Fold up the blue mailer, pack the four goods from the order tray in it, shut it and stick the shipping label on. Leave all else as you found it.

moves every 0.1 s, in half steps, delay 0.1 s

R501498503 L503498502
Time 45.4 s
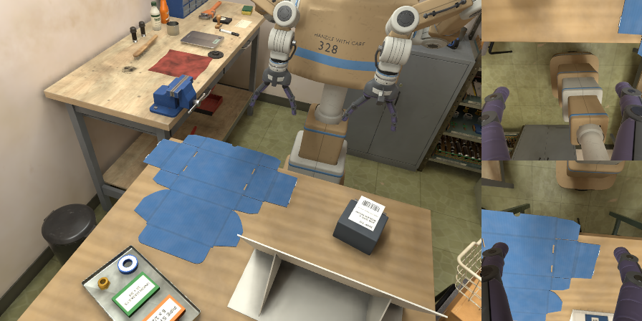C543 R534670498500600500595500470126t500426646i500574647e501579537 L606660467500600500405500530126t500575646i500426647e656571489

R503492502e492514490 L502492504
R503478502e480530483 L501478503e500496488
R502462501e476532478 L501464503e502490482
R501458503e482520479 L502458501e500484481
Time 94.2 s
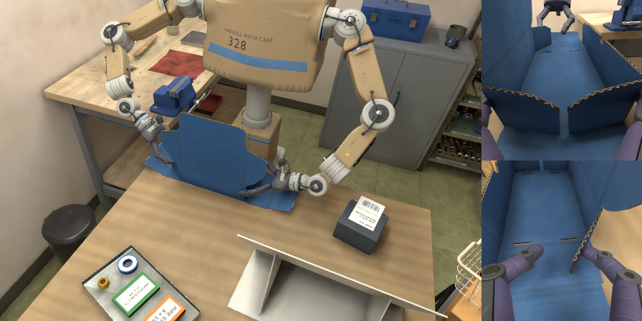C543 R452712479571557459450500413046t500470646i500532647e394639555 L516713457410524537538500592126t500588637i500414639e608652463

R578498492500500500500i500497500
R577498475500518500500
R572496467500536500500
R551496468500542500500i500498500
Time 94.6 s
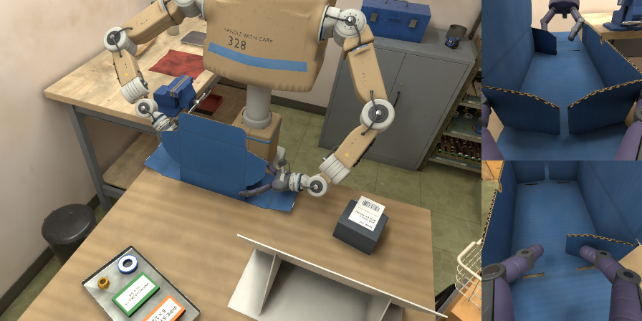C543 R468712476568557455445500417044t500470646i500530646e397643552 L516713457410524537538500592126t500588637i500414638e608651463

R534494472500538500500
R518496483500524500500
R505496492i500501501
R502498497498504499500
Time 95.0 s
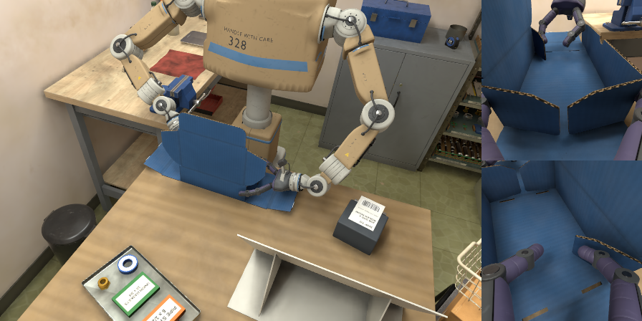C543 R473712471557558441428500430042t500470646i500528646e401650553 L516713457411524537538500592126t500588637i500414638e608651463

R500498500i500502501
R492498509500492500500i500502500
R481498519500478500500i500502500
R464500532499464502500i500502500
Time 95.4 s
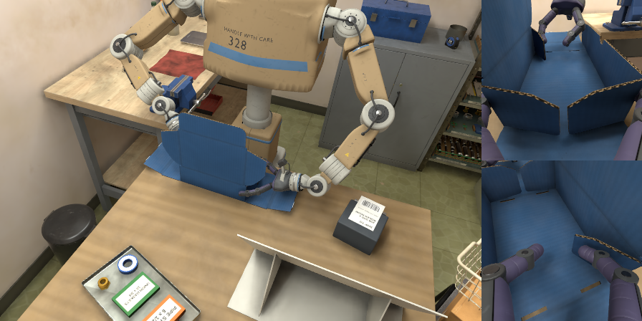C543 R472712472559557443430500429043t500470646i500529647e401650553 L516713457410524537538500592126t500588637i500414638e608651463

R447498540500454500500i500503500
R434494539500462500500e475454494
R430488534497474501500
R447476533485476509500i500499500
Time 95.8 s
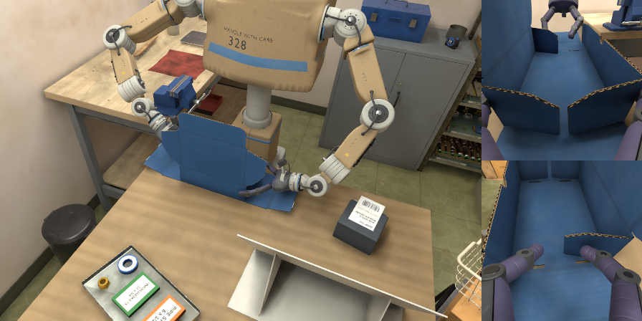C543 R461711479571557460451499413045t500470646i500531647e396642553 L516713457411524537538500592126t500588637i500414638e608651463

R468464537469474516500i500499500
R484456537459470521500
R488452538454466525500
R490450539452464524500
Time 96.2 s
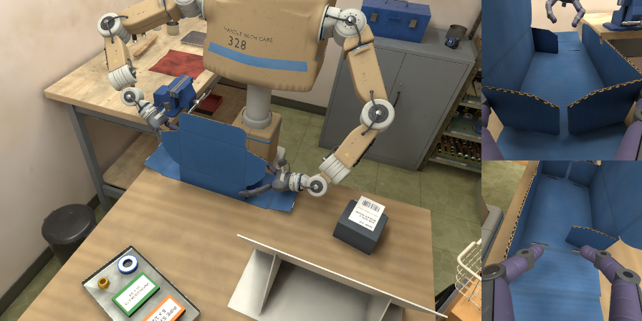C543 R454704487572557460472472408045t500470646i500530647e391634560 L516713457410524537538500592126t500588637i500414638e608651463

R495454539453466523500
R507464542451464519500
R521478546450460516500
R527502543454460514500
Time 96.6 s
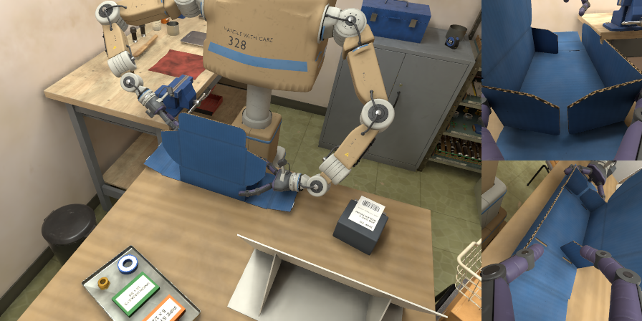C543 R454695496573554459502438422045t500470646i500530647e388627570 L516713457411524537538500592126t500588637i500414638e608651463

R531522538454460514500
R523542528452462517500
R514558516450466521500
R503554495456472522500e509526470
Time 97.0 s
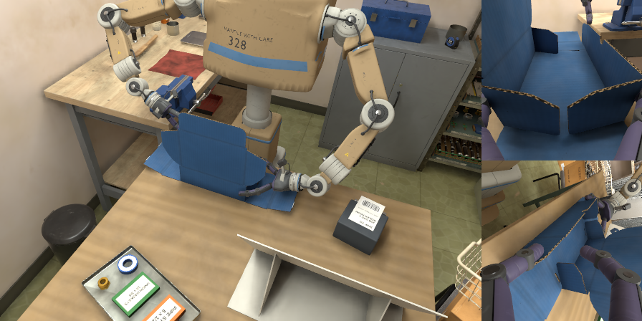C543 R459700502578550462527419448045t500470646i500530647e389630571 L516713457411524537539500592126t500588637i500414638e608651463

R495542474464478520500
R498524447477486511500
R505510430490494505500
R524500428
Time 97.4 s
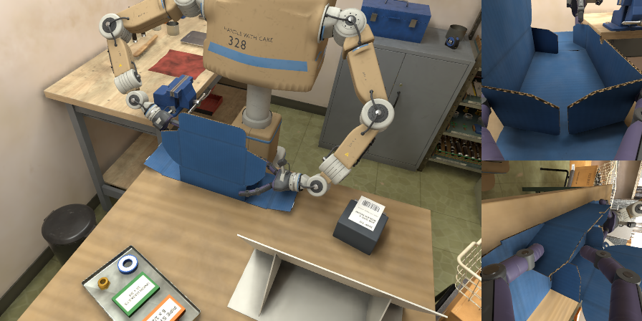C543 R459710495578549462544413478044t500470646i500530647e391635564 L516713457411524537538500592126t500588637i500414638e608651463

R545498436
R565498453
R571496473
R575496493
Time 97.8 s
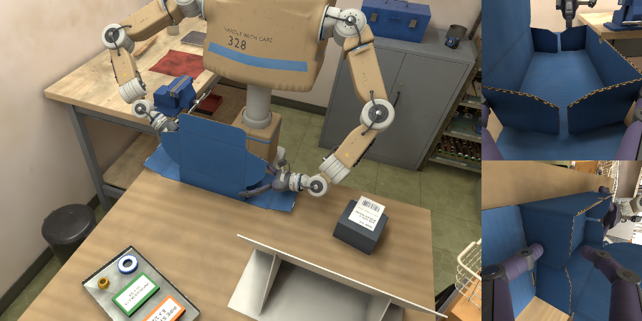C543 R469710482578550463545413478045t500469646i500530647e396640553 L516713457410524537538500592126t500587638i500414638e608651463

R566496508
R542496512t500501500
R517496511
Rt500501500
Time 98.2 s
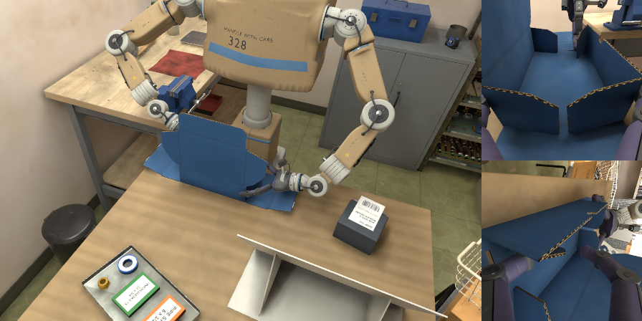C543 R479710483578550462545413478045t500469646i500530647e399644550 L516713457410524537538500592126t500587638i500414638e608651463

hold
Rt500501500
R502498501
R499498502t500501500
R487498499e496490491
R470498495t500501500e492486497
R446498500e486482510
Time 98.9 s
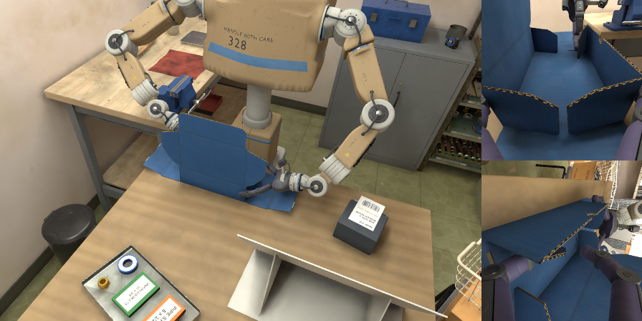C543 R479710483578550462545413478044t500470646i500530647e398644549 L516713457410524537538500592126t500587638i500413638e608651463

R425498510
R420494526503502499500
R425488538507504497500t500499500 Lt500490505i500513506
R435484537518512494500
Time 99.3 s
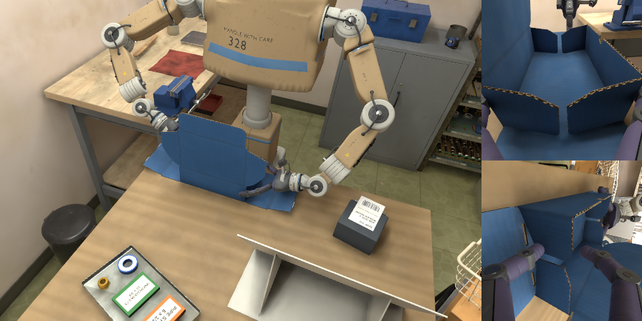C543 R465710485578550462545414477044t500470646i500530647e394639554 L516713457410524537538500592126t500587638i500413638e608652463

R443484524530522490500
R447484510541528488500
R446486500547534485500
R447486495548536483500
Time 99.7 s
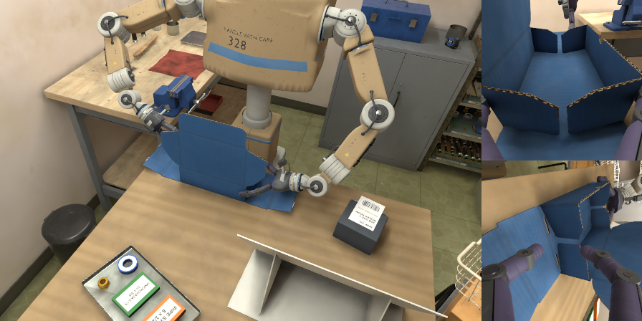C543 R453708490576552461536417459045t500469646i500530647e391633562 L516713457410524537538500592126t500587638i500414638e608652463

R448486496548536483500
R450490502547536485500
R449496506550536484500
R450504512550536484500
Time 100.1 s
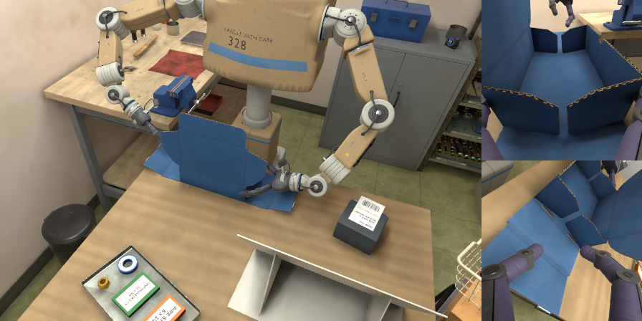C543 R439705489572558461507438422045t500469646i500530647e389630564 L516713457410524537538500592126t500587638i500414638e608652463

R453510518550538484500
R454512521547540485500
R456514522546538486500
R461520518543534487500e502498489
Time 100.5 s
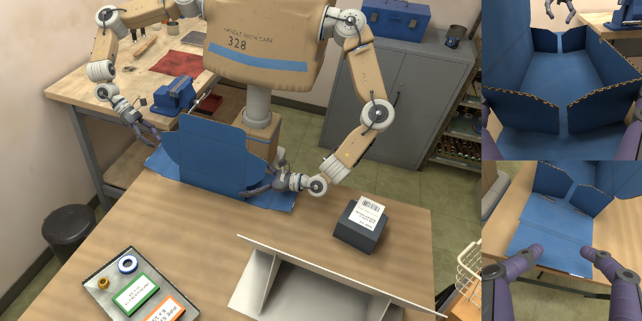C543 R429707493569563463477471407045t500469646i500530647e389629565 L516713457410524537538500592126t500587638i500414638e608651463

R470526514535528489500
R482536510523518493500 Lt500491504i500514506
R497544505511510497500
R510538499504504500500
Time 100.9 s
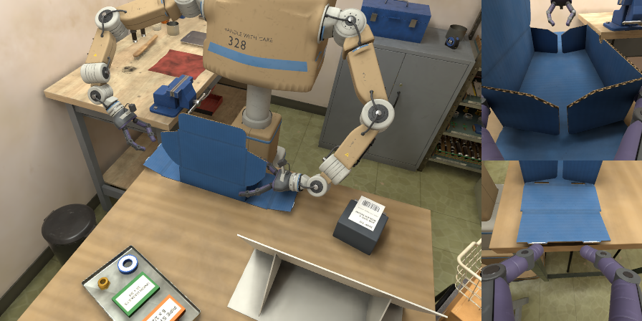C543 R422712496567566466457497410045t500469646i500530647e390631563 L516713457410524537538500592126t500587638i500414638e608651463

R517526496
R517512496
R511502497
R506498499
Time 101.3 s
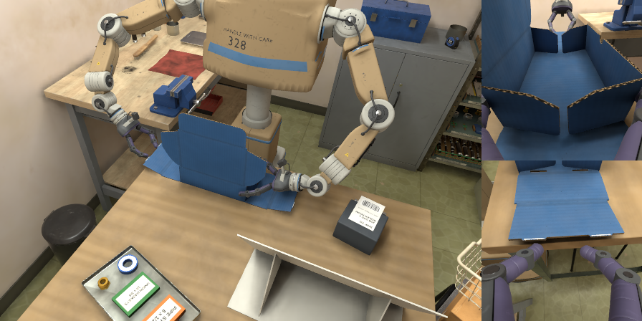C543 R424720495566567467455501411045t500469646i500530647e391635560 L516713457410524537538500592126t500587637i500414638e608651463

hold
hold
L502498501
hold
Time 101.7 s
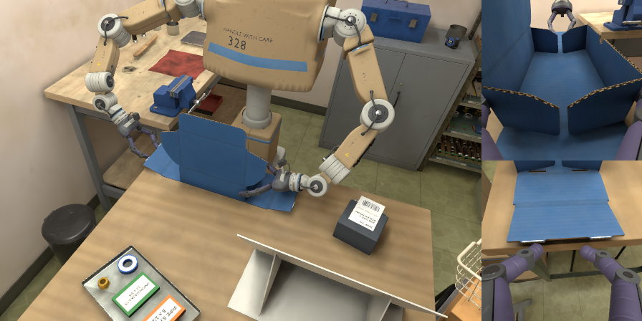C543 R424720495566567466455500411045t500469646i500530647e392635560 L516713457410524537538500592126t500587637i500414638e608651463

hold
hold
L502498501
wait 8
R508498498 Lt500495503i500507504
R514496492 Lt500499500i500501500
R523490486500498500500 Lt500502499i500498499
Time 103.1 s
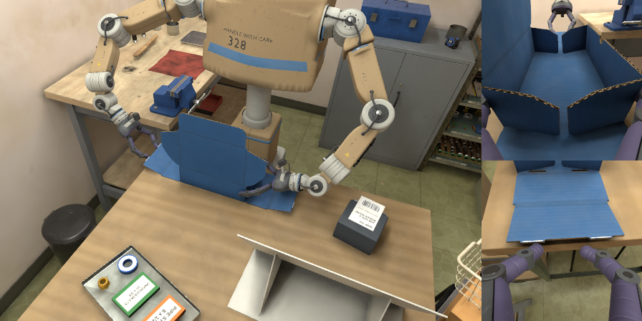C543 R424720494566567466455500411045t500469646i500530647e392635560 L516713457410525537538500592126t500587637i500414638e608651463

R529484483 Lt500501499
R530474486
R530464490
R530460490 Li500502501
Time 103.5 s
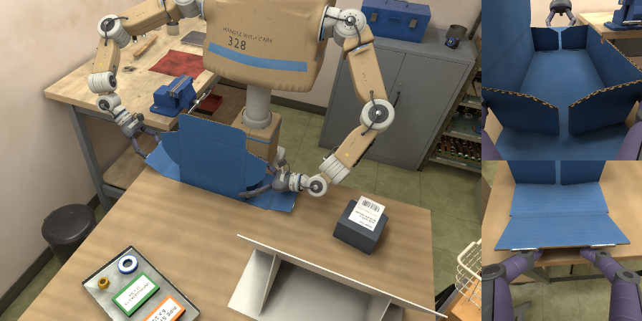C543 R429718491567567467455500411045t500469646i500530647e392635559 L516713456410525537538500592126t500590635i500411636e608651463

R532462490 Lt500498501
R535462489
R538460488498498499500 L501496503i500503502
R541458488497496501500 Li500504502
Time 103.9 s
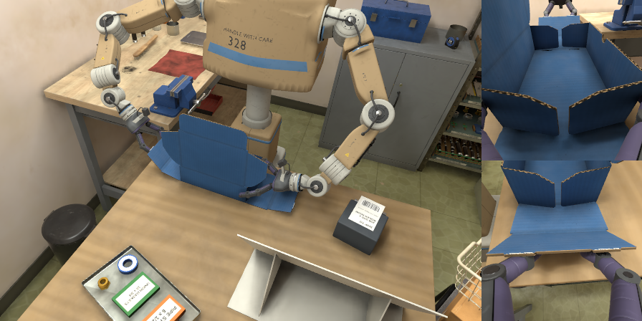C543 R436710489566567467455500411045t500469646i500530647e391632560 L516713456410524537538500592126t500590635i500410636e608651463

R542458486493494503500 Lt500497502i500505503
R541462488485486505500 Lt500496503
R534472491479478508500 Li500507504
R528482494469472512500 Lt500494504
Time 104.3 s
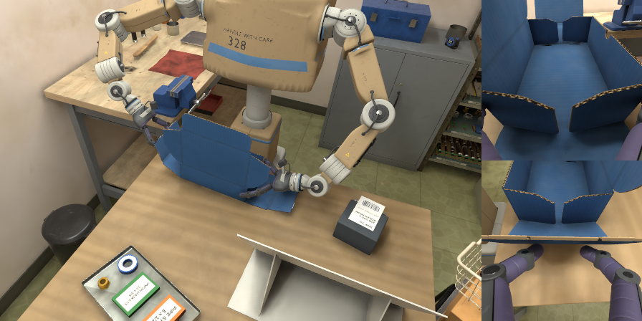C543 R443702486567567467461494408044t500470646i500530647e390631560 L516713456410525537538500592126t500592634i500409635e608651463

R521492497463466515500 Lt500495503i500507503
R518498502460464515500 Lt500495503i500506503
R517498499460462515500 Lt500495503
R515498498459462517500 Lt500495503
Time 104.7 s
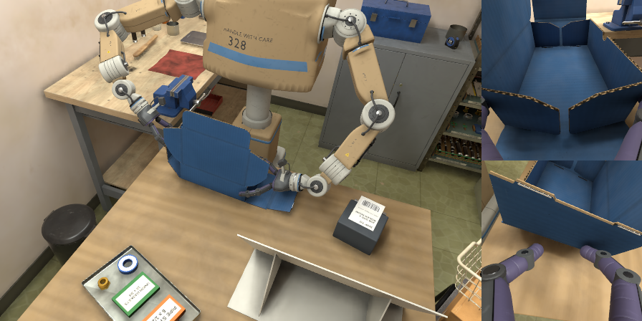C543 R448700484568565466485467407045t500469646i500530647e390631559 L516713457410524537538500592126t500590636i500414637e608651463

R517500496458462519500i500499500e501496487 Li500503502
R519502495460462520500
R519500493460462520500
R520500494460462520500 Lt500496502
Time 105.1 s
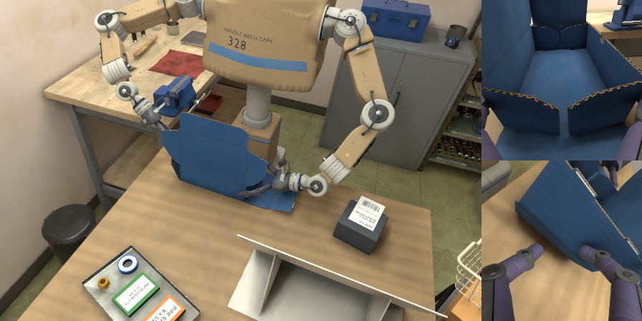C543 R451700483569564466516441421043t500469646i500529647e391630557 L516713457410524537538500592126t500589636i500413637e608651463

R521502492461464521500i500501500
R527504491462464519500
R532504490465464518500
R536504484475464522500i500502500
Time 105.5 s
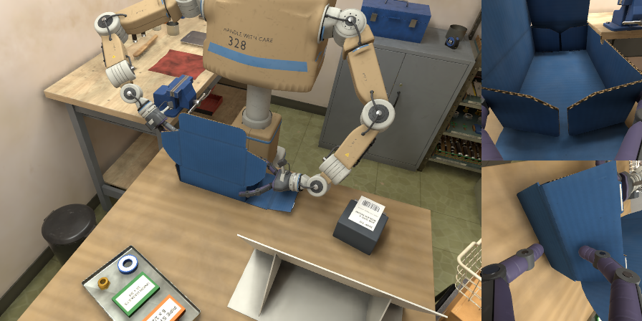C543 R456701481569564466544426449043t500469646i500529646e392631553 L516713457410524537538500592126t500588637i500413637e608651463

R538506481484466525500 Lt500497501
R536508484499476532500
R531510488509486539500i500503501
R520506494511494535500 Lt500497502
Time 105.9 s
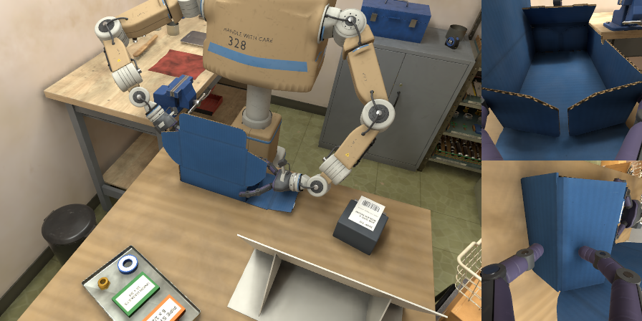C543 R462703478566570472564429471043t500469646i500528646e395631542 L516713457410524537538500592126t500588636i500413637e608651463

R511504497510500525500i500503501
R504502500508502514500i500502501 Li500503502
R501500503503500507500
hold
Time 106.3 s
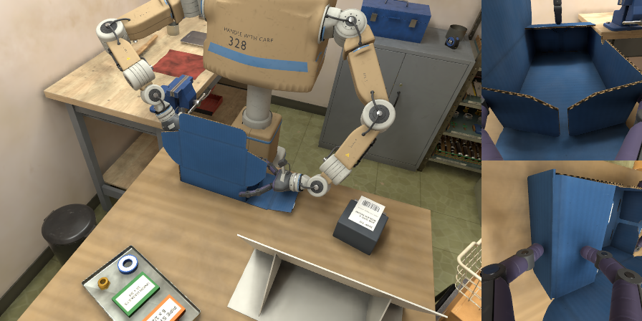C543 R465705476550584481579446469046t500469646i500531646e399628532 L516713456410524537538500592126t500588636i500413637e608651463

Ri500500501 Lt500498502
Rt500505500i500496500 Lt500502500i500501501
R502500504502502504500i500495500 Lt500498502i500507504
R503504502503502507500t500505500i500494500e509492482 Lt500492504i500514507
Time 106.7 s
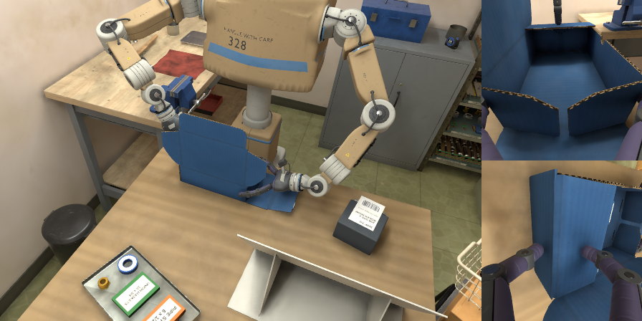C543 R465705476549585481579447470046t500469646i500532647e400628532 L516713457410524537538500592126t500589636i500412637e608651463

R503508502505502510500t500505500 L500502504t500490505i500516507
R505508503507502516500t500501500i500498500 L501504506t500488506i500516507
R506510501507502519500t500505499i500491498 L501506506i500516507
R508514503507502519500i500490497
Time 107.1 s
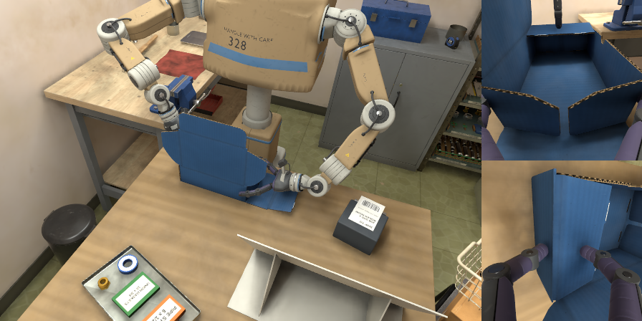C543 R465706476543589483583454468039t500475646i500530647e402626528 L516713457410524537538500592126t500588636i500415638e608652463

R507516504508502517500i500491498 L500506504
R505516503508502517500t500504499 L500508504
R502516504508500514500
R502516504506500513500
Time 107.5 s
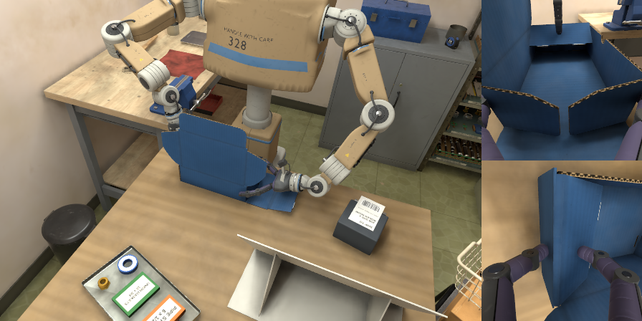C543 R466709476531594487587466465033t500477645i500526646e407625521 L516713457410524537538500592126t500588636i500414638e608652463

R502518504504500512500i500497500 L500508504
R500518504505502510500
R500520504504502509500
R500520504504502509500t500506499i500495500
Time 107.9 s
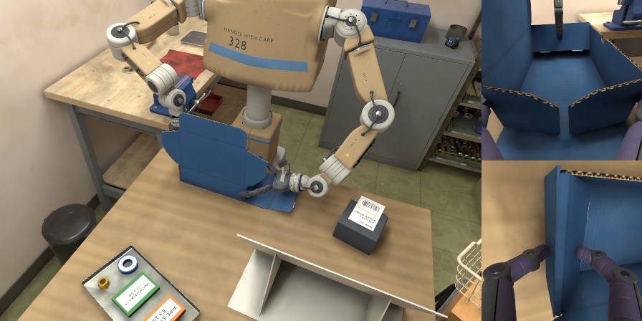C543 R466711477524597490590474465030t500478645i500524645e412625517 L516714457410524537538500592126t500588636i500414638e608652463

R498520503505502508500i500493499
R498518503503500507500t500507498i500491498
R498514503t500508498i500490498
R501508503501502503500t500508498i500490498
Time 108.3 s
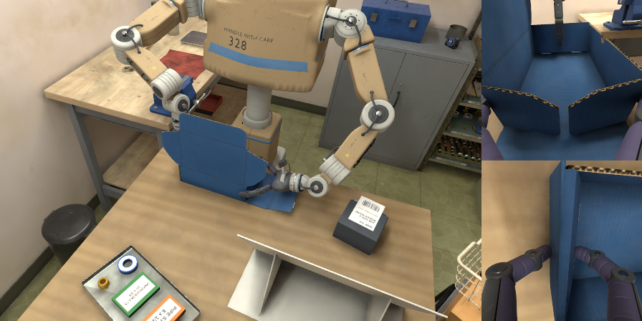C543 R465715477518598493591481463025t500481645i500522645e415627514 L516714457410524537538500592126t500589636i500415638e608652463

Rt500508498i500491498
Rt500509498i500491498
Rt500511497i500491498
Rt500511497
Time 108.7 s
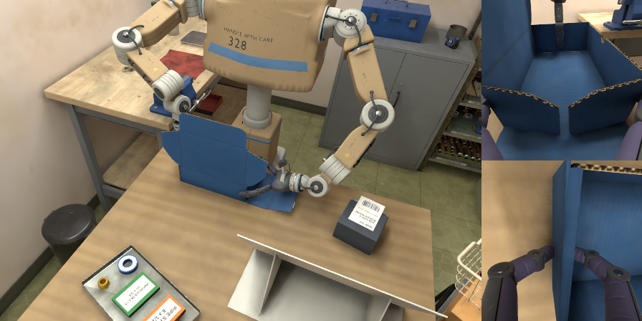C543 R465717477516599493591483463014t500484644i500515644e416627514 L516714457410524537538500592126t500589636i500415638e608652463

R504502500 Lt500488506i500514507
Rt500509497
hold
hold
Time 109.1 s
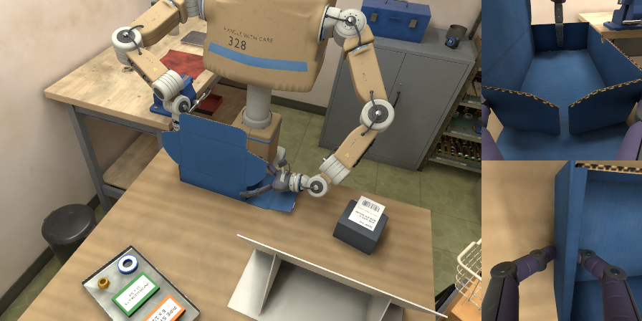C543 R464717477515599494592483463007t500487644i500510643e416627514 L516714457410524537538500592126t500588637i500414638e608652463

Ri500497499 L501506503t500493504i500510505
L501504503t500498501i500502501
L503502502t500502499i500499499
Rt500511496i500494498 L509496501t500504497i500496498
Ri500493498 L520488498500500500500t500504496i500496498
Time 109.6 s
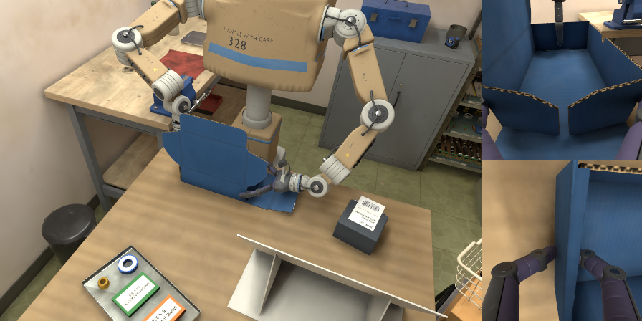C543 R464717477515599493592483463006t500488643i500510643e416627514 L516714456410525537538500592126t500590636i500412637e608652463

Rt500509497i500491497 L535480493499500497500t500503497
Ri500490497 L549468490497500493500
Ri500489496 L552460492497498493500i500497499
Rt500508497 L538462495497500493500t500502499i500497498
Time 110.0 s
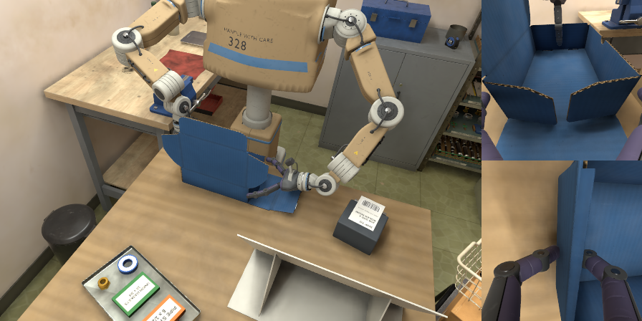C543 R465717477516599493591483463005t500491643i500512644e416627513 L523710455411527536538500593126t500594632i500408635e615647463

Rt500509497 L522470502i500497498
L510482504t500502499i500498498
L502492504500500500500
hold
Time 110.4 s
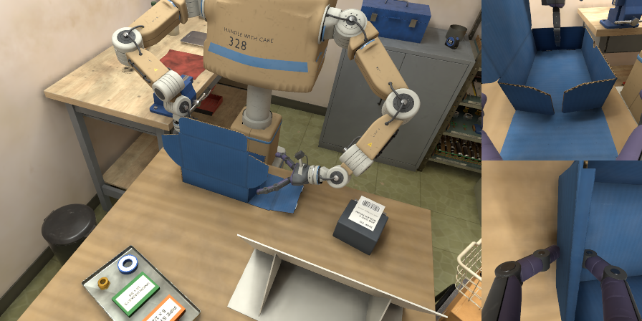C543 R465717477516599493591483463005t500491644i500512644e416627514 L529705454412531536537500593126t500595631i500405633e622642463

hold
Li500498499
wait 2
L500498504
hold
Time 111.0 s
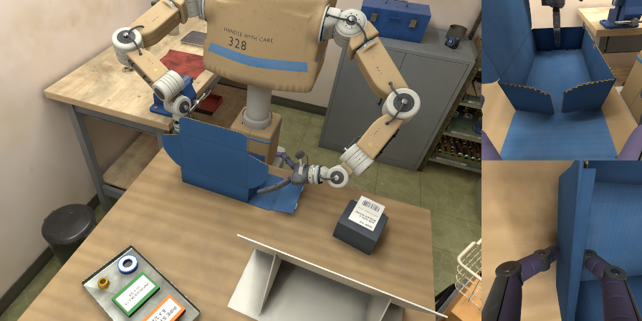C543 R465717477516599493591483463005t500491644i500512644e416627513 L529704454412531536537500593126t500596631i500403632e622642463

L501498503
hold
hold
Rt500514493i500479491 L499488513499500497500t500489509i500513508
Rt500518491i500474487 L495476523497500493500
